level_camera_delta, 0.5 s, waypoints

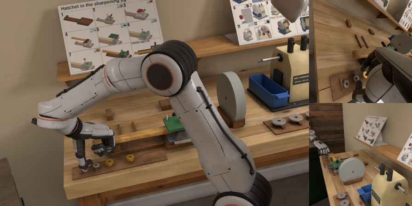R -274 709 1016, 1 100 0, 54 -1 84, 20, tips 24 38 154, 24 96 156, 9 62 105, -14 57 94, -30 55 84. Base. Camera 743, -5 45 89, 99 10 0

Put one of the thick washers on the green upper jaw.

R500522500500500500491t500505500i500491500m500500500r500500500l500500499 B500500500
